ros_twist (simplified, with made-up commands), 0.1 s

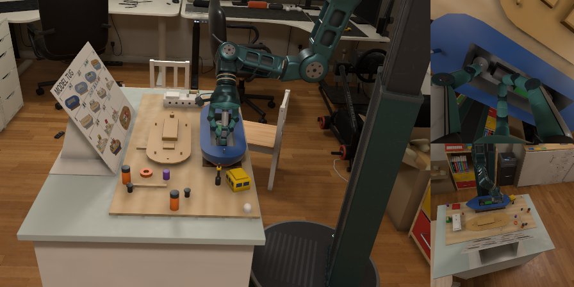R 371 171 79, -1 7 -100, 31 -95 -7, 32, tips 0 -52 153, 9 5 151, -9 5 151. Base. Camera 105 1292 716, 21 -84 -51, -96 -28 6

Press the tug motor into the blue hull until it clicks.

twist: {linear: {x: -0.003, y: 0.002, z: 0.025}, angular: {x: 0.00, y: 0.00, z: 0.00}}
gripper: {position: 0.032}
thumb: {thumb_x: 0.000, thumb_y: 0.000, thumb_z: 0.000}
index: {index_x: 0.000, index_y: 0.000, index_z: 0.000}
middle: {middle_x: 0.000, middle_y: 0.000, middle_z: 0.000}
cmd_vel: {linear: {x: 0.000, y: 0.000}, angular: {z: 0.00}}
